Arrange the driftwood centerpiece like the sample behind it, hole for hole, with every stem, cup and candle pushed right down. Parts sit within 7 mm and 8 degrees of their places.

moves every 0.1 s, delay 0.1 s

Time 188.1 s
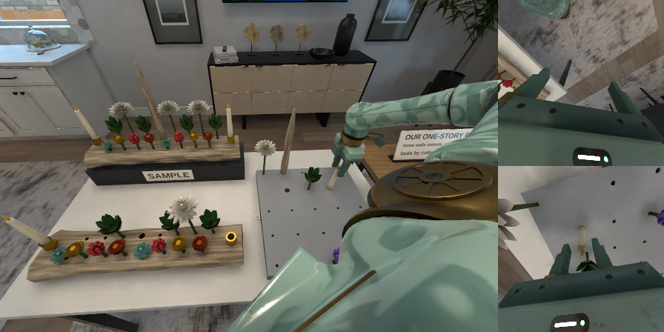C544 R584629371502600498507498400040e607534318 L376576208500600500428500431110e395539140 E457544

R500514500
R500508500
R500504500
hold
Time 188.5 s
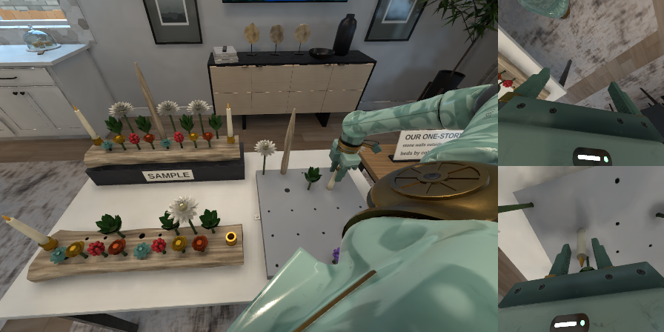C544 R584633371502600499507499400040e606536320 L376576208500600500428500431110e395539140 E457544

hold
R500501500500500500473
hold
hold
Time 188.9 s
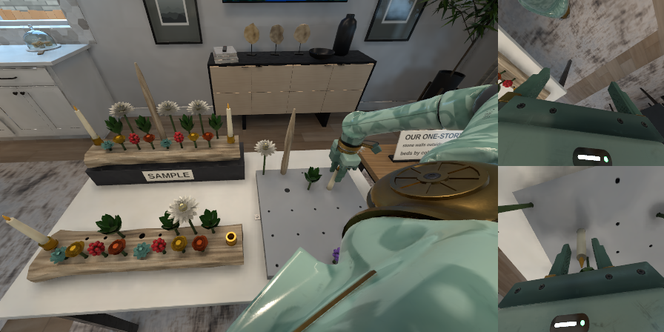C544 R584633371502600499507499400016e606536320 L376576208500600500428500431110e395539140 E457544

hold
R500499499
R500493499500500500496
R500486500
R501478500
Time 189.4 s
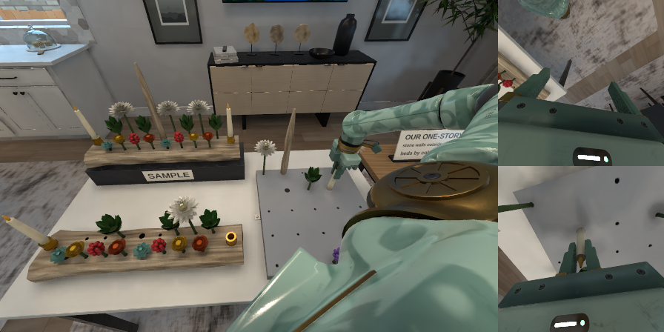C544 R583631371502600499507499400016e607535318 L376576208500600500428500431110e395539140 E457544

R501472500
R500464500e509489485
R500457500e509489484
R500450500e508486484
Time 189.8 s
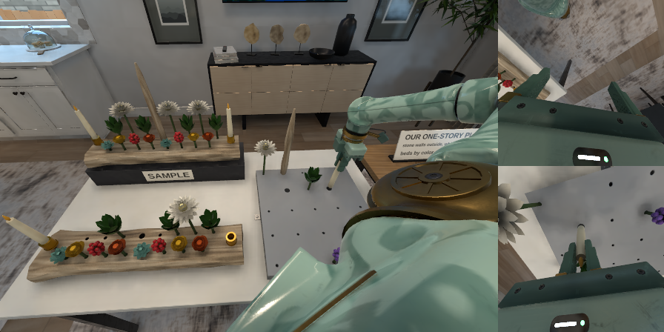C544 R583618371502600499507499400016e610530313 L376576208500600500428500431110e395539140 E457544

R498446498e507487485
R491446495e505486487
R483450490
R470463482
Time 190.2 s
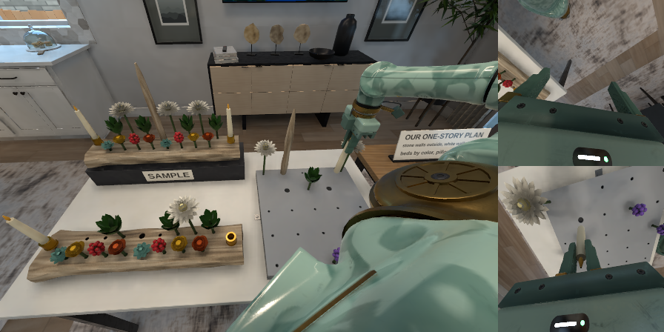C544 R580593370502600499507499400016e612525308 L376576208500600500428500431110e395539140 E457544

R458477475
R451493471
R450503470e495503510
R449508469
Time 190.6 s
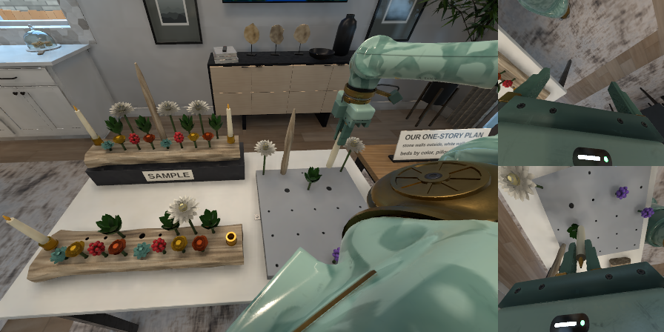C544 R564587361503600500507500400016e611522309 L376576208500600500428500431110e395539140 E457544

R449509469
R448509469
R448509469
R449508469
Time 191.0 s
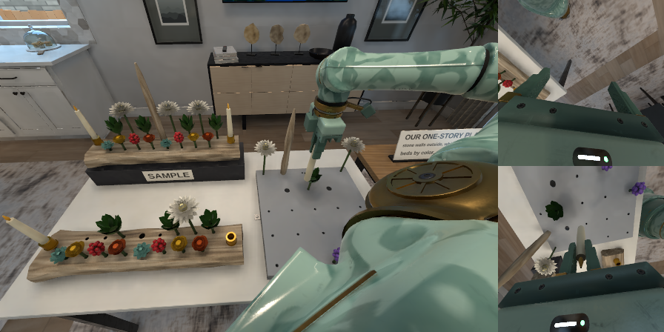C544 R543590349503600500507500400016e605528320 L376576208500600500428500431110e395539140 E457544

R450508470
R450508470
R449508470e450556537
R449508470
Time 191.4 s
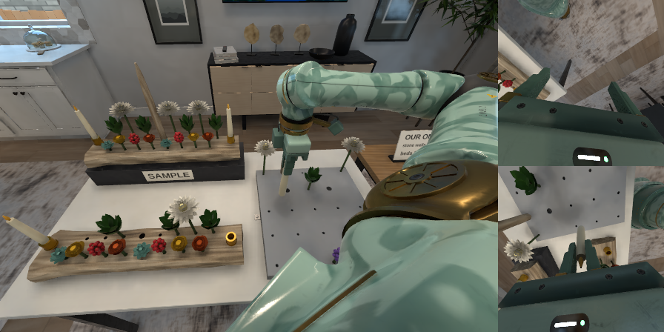C544 R519593335502600500507500400016e589549335 L376576208500600500428500431110e395539140 E457544

R449508470
R450508469
R451507470
R452508471e437512511
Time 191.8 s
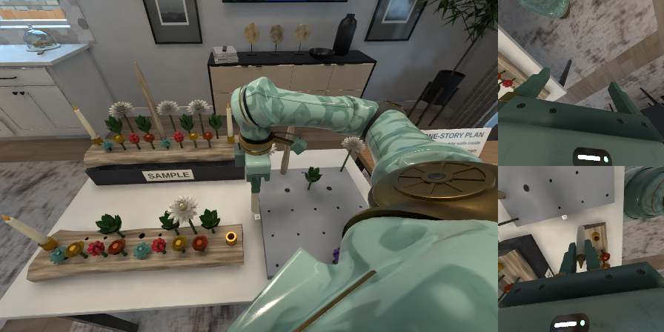C544 R498595323502600501507501400016e563560345 L376576208500600500428500431110e395539140 E457544

R456509473e443511505
R471512481e463511500
R486514490
R496511497
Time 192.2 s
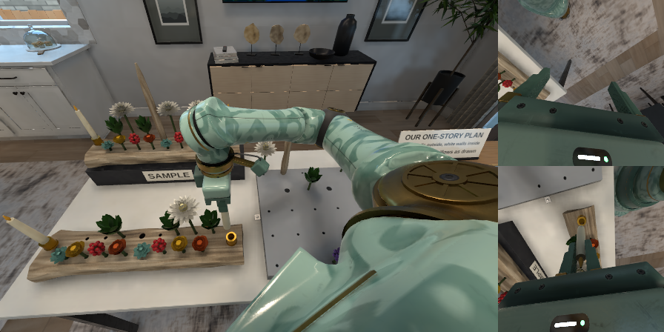C544 R485599315502600501507501400016e547566345 L376576208500600500428500431110e395539140 E457544

hold
hold
hold
R509506501
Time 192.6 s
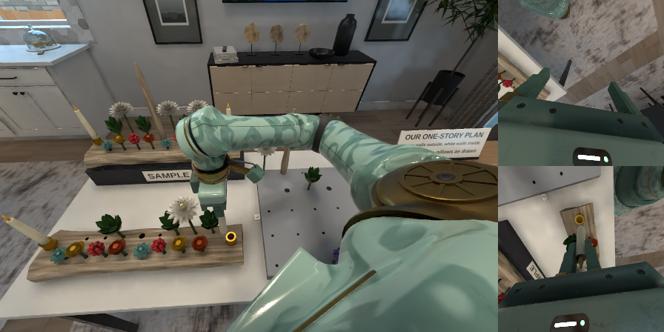C544 R485601315501600501507501400016e546567345 L376576208500600500428500431110e395539140 E457544

R516512502
R514515502
R506514501
R501514500
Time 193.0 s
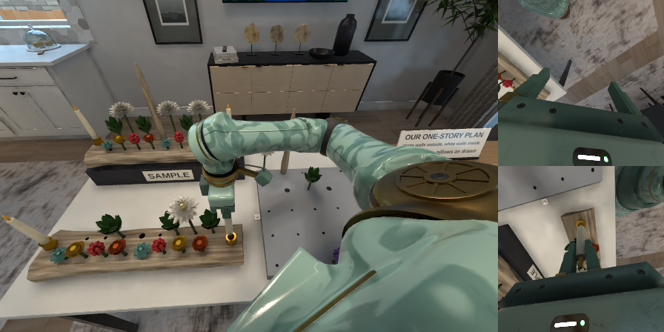C544 R489605315501600501507501400016e552570343 L376576208500600501428500431110e395539140 E457544

R500515499
R500515500
R500514500
R500513500e502510495
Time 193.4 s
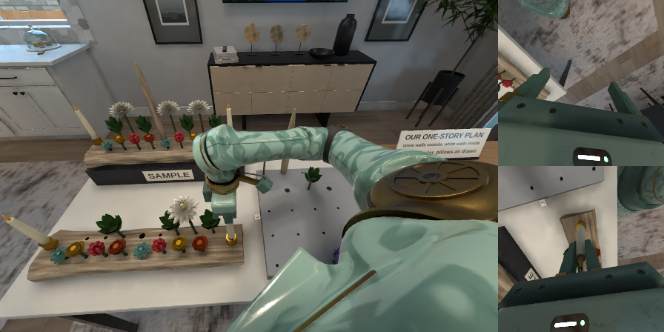C544 R489611315501600501507501400016e553574341 L376576208500600501428500431110e395539140 E457544

R500512500
R500511500
R501509500
hold
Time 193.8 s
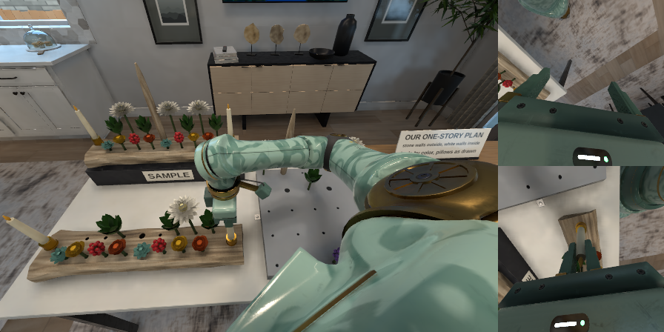C544 R489615315501600501507501400016e554578339 L376576208500600500428500431110e395539140 E457544

R500502500
hold
hold
R501501500500500500514
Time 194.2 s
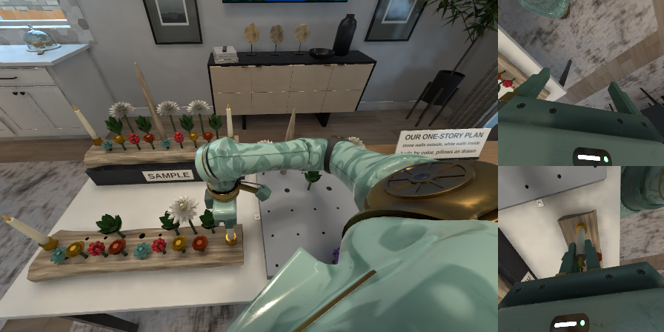C544 R489616315501600501507501400016e554578339 L376576208500600500428500431110e395539140 E457544

hold
hold
hold
R500500500
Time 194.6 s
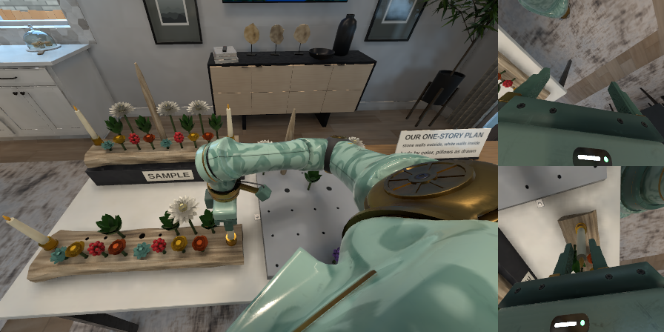C544 R489616315501600501507501400030e554578339 L376576208500600500428500431110e395539140 E457544

R500494500
R500486500
R500473500
R501462500
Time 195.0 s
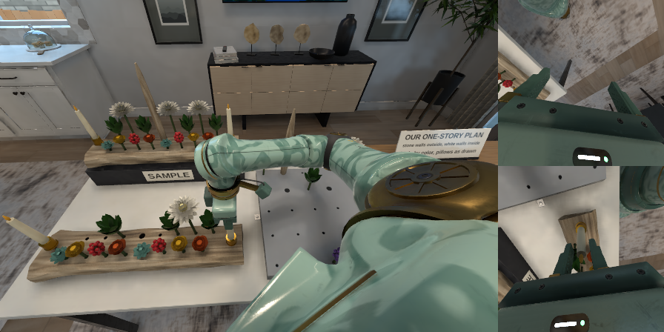C544 R489610315501600501507501400030e553573342 L376576208500600500428500431110e395539140 E457544

R502454501e492460516
R506451503
R515452510500500500500
R525458517e529455504
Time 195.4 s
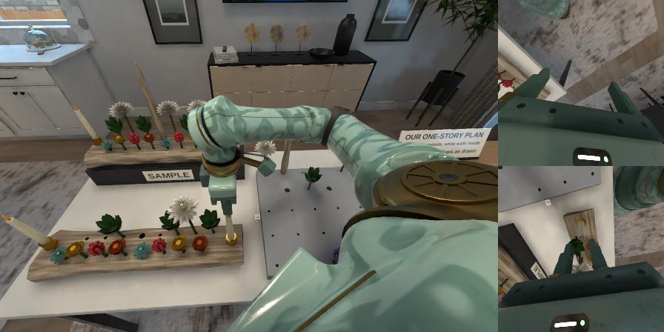C544 R492589317501600501507501400030e553556347 L376576208500600500428500431110e395539140 E457544

R536472525500503500500e547468496
R543486530500505500500
R547497532499506499500
R547502533500505499500
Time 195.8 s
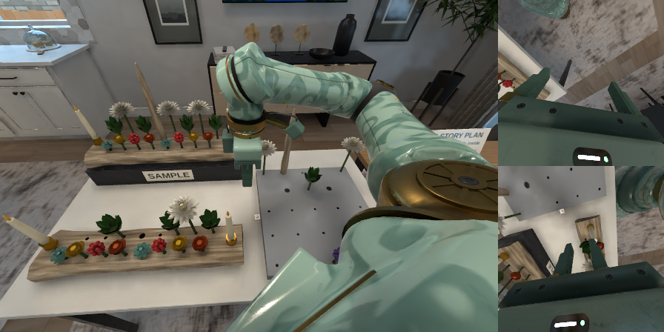C544 R505581327500600501502501400030e575547343 L376576208500600501428500431110e395539140 E457544

R547504533500504500500
R548504533500504500540
R548504533500504499540
R548504533501504499540
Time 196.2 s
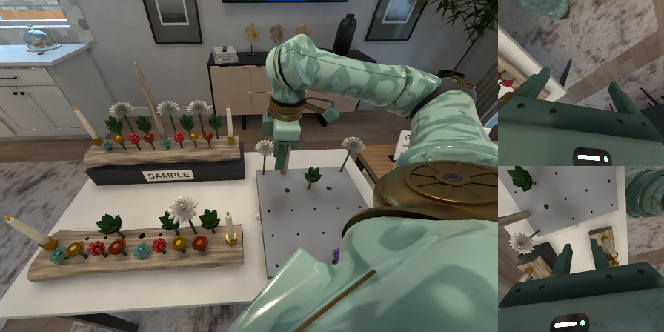C544 R528582342501600500495500400070e597539329 L376576208500600501428500431110e395539140 E457544

R548504533501504499528
R547503532501504500500
R547504532500504500500e518490476
R547504533500504500500
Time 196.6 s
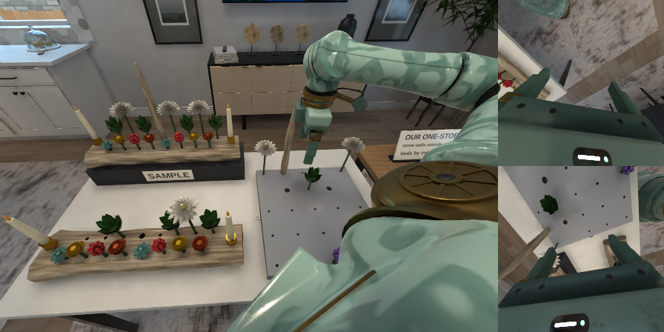C544 R545583354502600500490500401098e607532317 L376576208500600501428500431110e395539140 E457544

R547504533500504500500
R548504533501504499500
R547504532501504499500
R546504532501504499500
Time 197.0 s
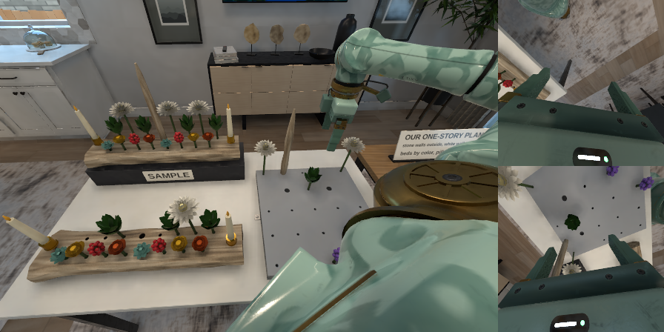C544 R565584367502600499484499401098e611530312 L376576208500600501428500431110e395539140 E457544

R546504533500504499500e499507503
R546504533500504499500
R546505533500505500500
R546507533501507500500
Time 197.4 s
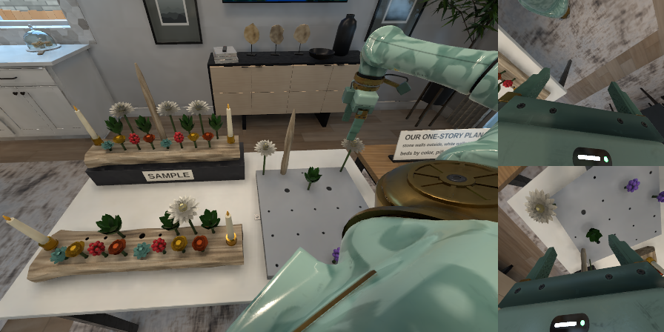C544 R585585380502600498478499402098e609533315 L376576208500600501428500431110e395539140 E457544

R543514531501505499500
R538524529
R528536522
R518543515
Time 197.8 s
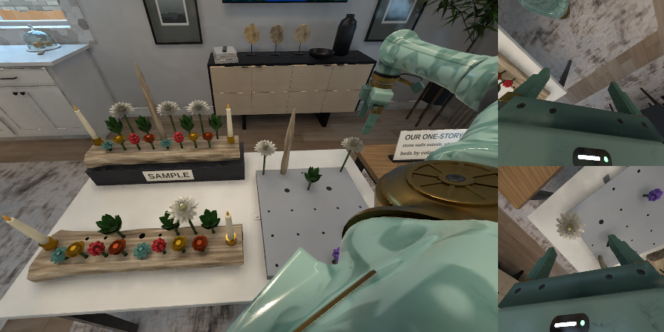C544 R602592392502600498472499404098e604537322 L376576208500600501428500431110e395539140 E457544

R509537507
R502525503
R499513501
R498506500
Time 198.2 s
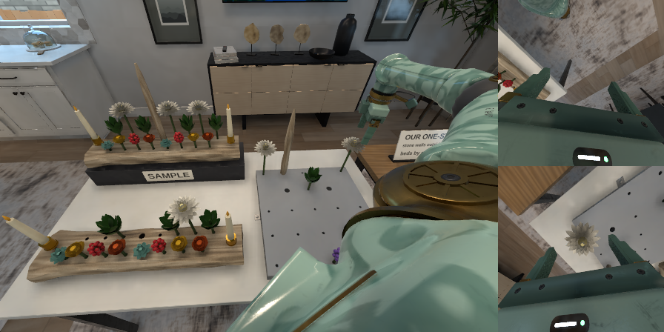C544 R606604395502600498473499404098e602539325 L376576208500600501428500431110e395539140 E457544

hold
hold
R497511501
R495522501
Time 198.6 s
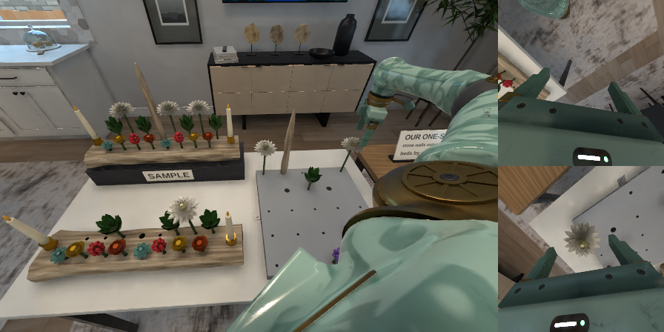C544 R606606395502600499473499404098e601539325 L376576208500600501428500431110e395539140 E457544

R494529501
R496529501
R498525500
R500520500
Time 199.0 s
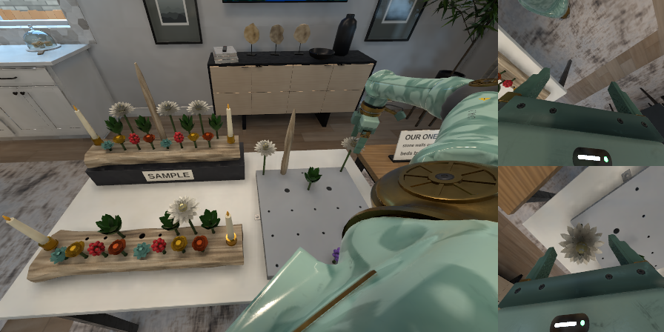C544 R604616395502600498473499404098e599542327 L376576208500600500428500431110e395539140 E457544

R500513500
R500508500
hold
hold
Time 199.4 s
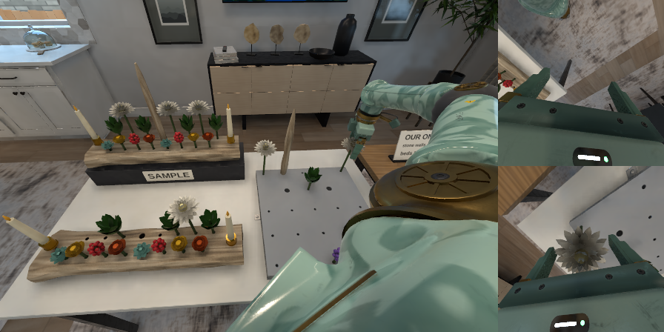C544 R604621395502600499473499404098e598543328 L376576208500600500428500431110e395539140 E457544

hold
R500501500500500500480
hold
hold
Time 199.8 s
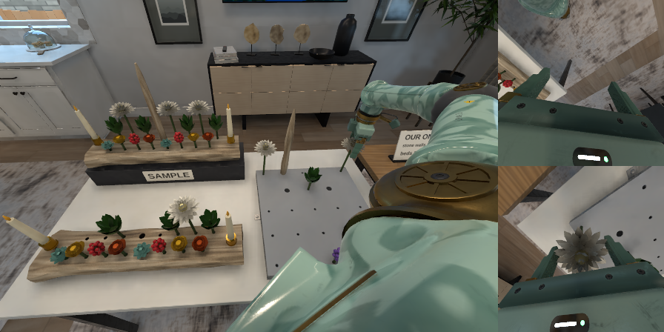C544 R604621396502600499473499404081e598543328 L376576208500600500428500431110e395539140 E457544

hold
R500497499
R500490499
R500482499
R500475500
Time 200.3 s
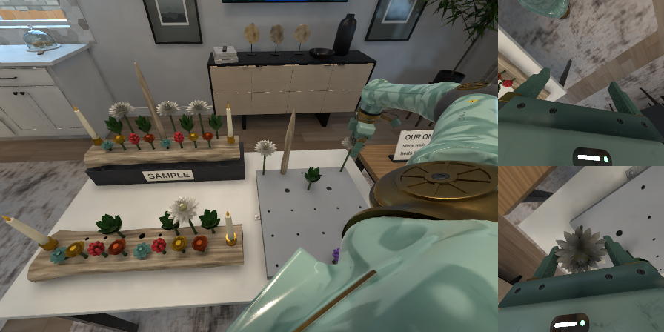C544 R604618395502600499473499404082e599542327 L376576208500600500428500431110e395539140 E457544

R500468500
R500462500
R500455500
R500449500
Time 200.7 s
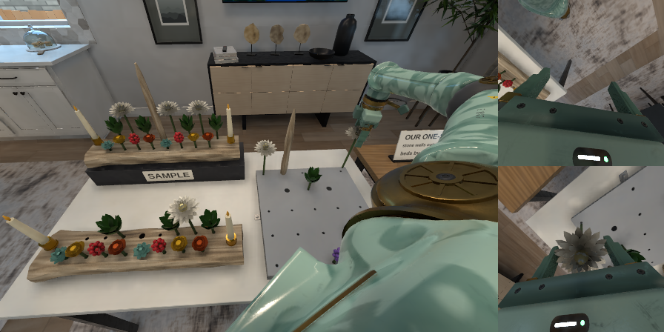C544 R604604396502600499473500404081e602538325 L376576208500600500428500431110e395539140 E457544

R496446498
R489446495
R477453491e501498500
R464464487e501500498
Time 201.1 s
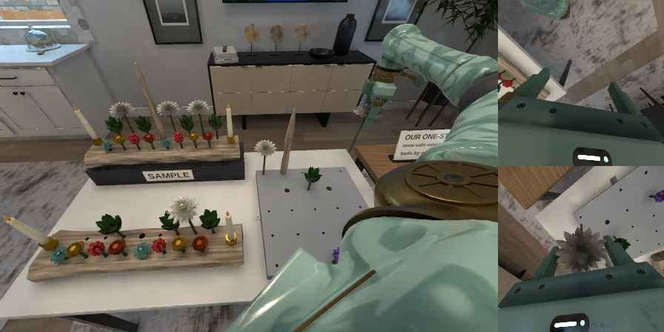C544 R601581395503600499473500404081e603536323 L376576208500600500428500431110e395539140 E457544

R453478483
R447491481
R444499480499500501500
R444502479
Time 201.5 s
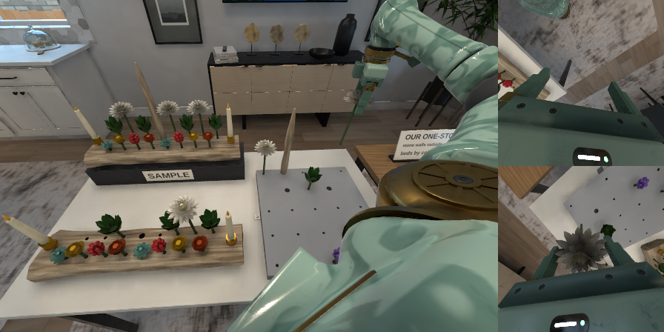C544 R579572387503600500472501404081e604535323 L376576208500600500428500431110e395539140 E457544

R444503479
R444503479
R443503479
R443503479
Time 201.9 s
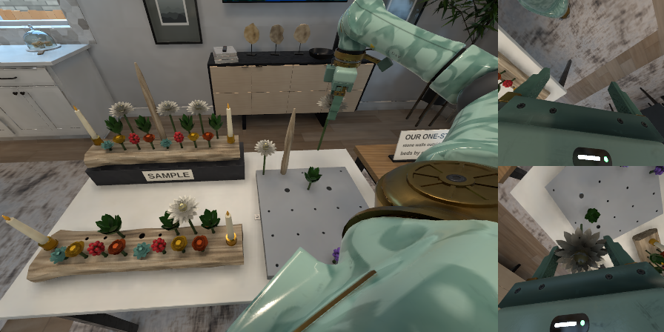C544 R559572380503600501472501404081e600537326 L376576208500600500428500431110e395539140 E457544

R444503479
R444503479
R445502480e470510523
R445502480e468506522
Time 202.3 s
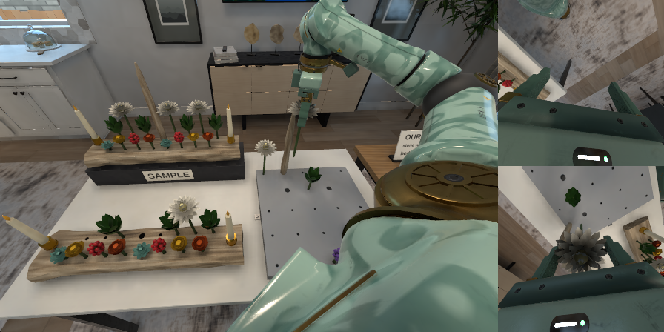C544 R535573372502600501472501404081e589542335 L376576208500600500428500431110e395539140 E457544

R445502479
R446502479
R446501480
R446501480e458492516
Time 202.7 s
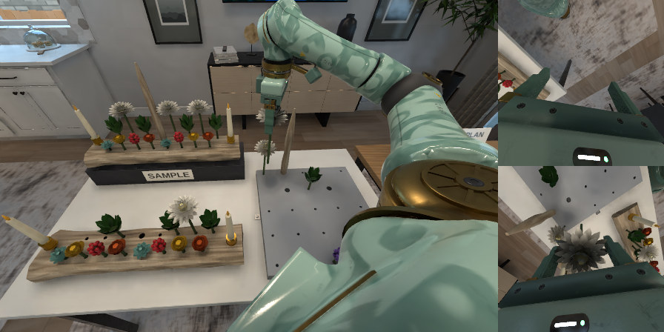C544 R513573364502600501472501404081e574543344 L376576208500600500428500431110e395539140 E457544

R446502480e455490514
R445501480
R445502480
R446501479
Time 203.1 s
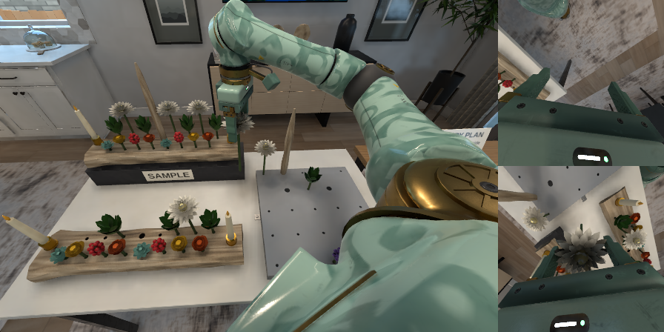C544 R490573356502600501472501404081e554541349 L376576208500600500428500431110e395539140 E457544

R447501477
R448501476
R448501475e450497495
R449502473e448499491
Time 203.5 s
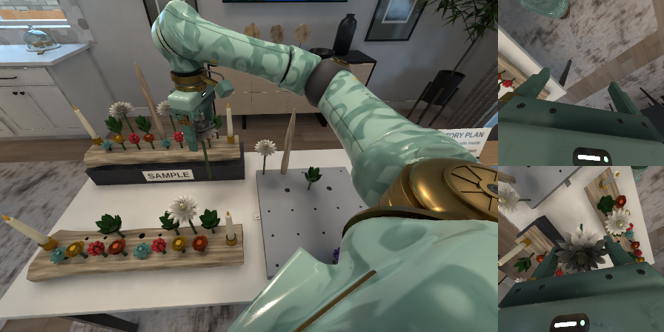C544 R468573347502600501472502404081e533539348 L376576208500600500428500431110e395539140 E457544

R450502471
R451502469
R453504467
R455509466e455502479
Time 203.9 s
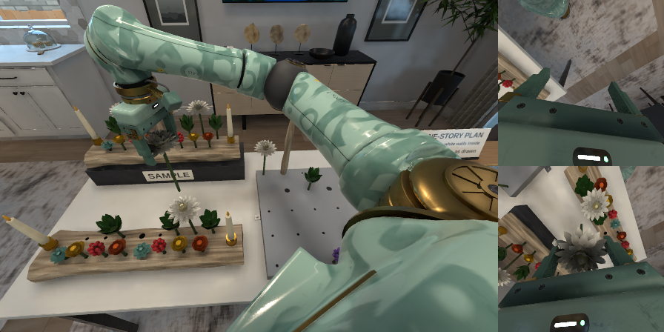C544 R444574333502600502472502404081e512538342 L376576208500600500428500431110e395539140 E457544

R461520469e463512480
R470536476e473525483
R481548485
R491553493
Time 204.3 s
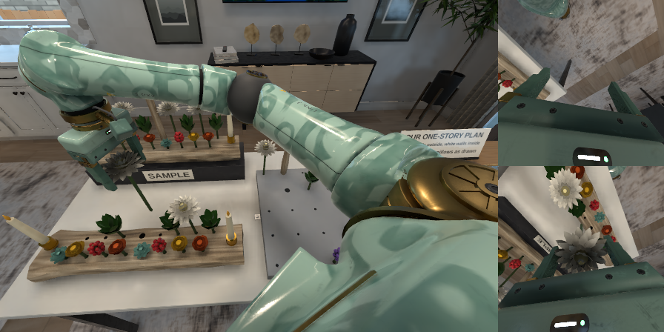C544 R431586323502600502473502404081e500547335 L376576208500600500428500431110e395539140 E457544

R497547498
R500535500
R500520500
hold
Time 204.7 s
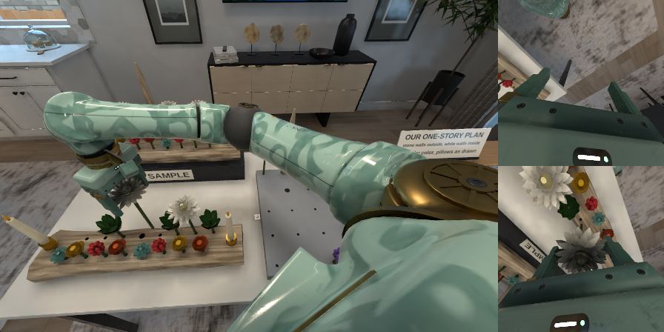C544 R430600322501600502473502404081e500557333 L376576208500600500428500431110e395539140 E457544

hold
R501501500
hold
R503504500
R507508499
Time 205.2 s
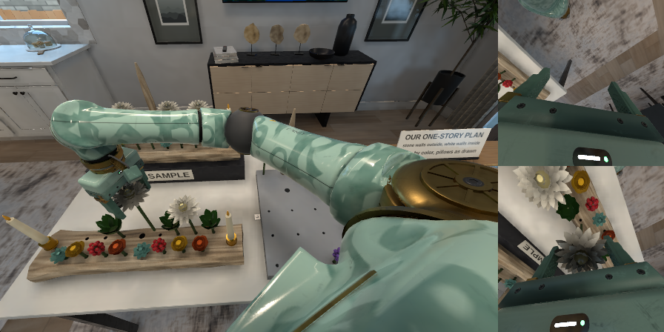C544 R430601322501600502473502404081e500557333 L376576208500600500428500431110e395539140 E457544

R509513498
R506515499
R502516500e502511498
R500517500
